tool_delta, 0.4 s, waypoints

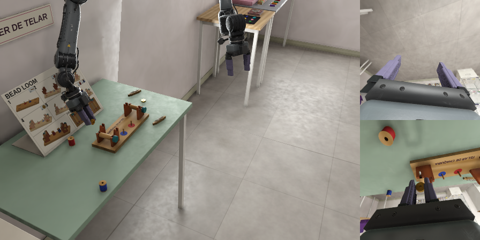R -387 831 1194, 43 88 -18, 39 0 92, 23. L 276 651 1346, 14 96 -24, 81 3 59, 94. Base. Camera 952, 1 57 82, 100 -1 0

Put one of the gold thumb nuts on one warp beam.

R504500507500500500477 L501500500500500500500
